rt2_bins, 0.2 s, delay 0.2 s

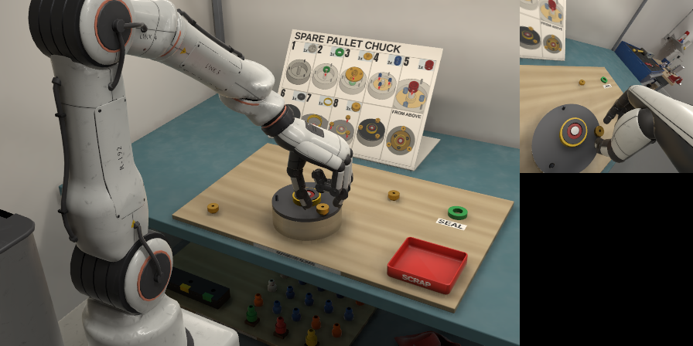R 517 -89 102, 1 0 -100, 52 -85 0, 21, tips 21 36 177, 21 97 178, 9 60 102, -14 58 93, -30 54 83. Base. Camera -450 -595 776, 72 49 -49, 53 -85 -6

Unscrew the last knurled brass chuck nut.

0 128 128 128 127 127 45 216 128 128 128 128 128 128 128 128 129 128 128 128 128 128 128 128 128 128
